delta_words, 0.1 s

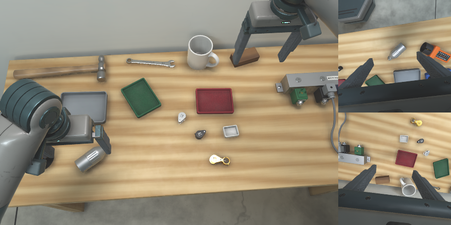R 229 589 405, -2 100 -1, -100 -2 -8, 106. L -216 667 185, 0 100 0, -100 0 -7, 128. Camera 840, 1 92 39, 100 -1 0

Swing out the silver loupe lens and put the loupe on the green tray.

R down 6 near 6 tipnear 5 ccw 5 tipleft 8 close 18 L right 44 down 3 away 26 ccw 2
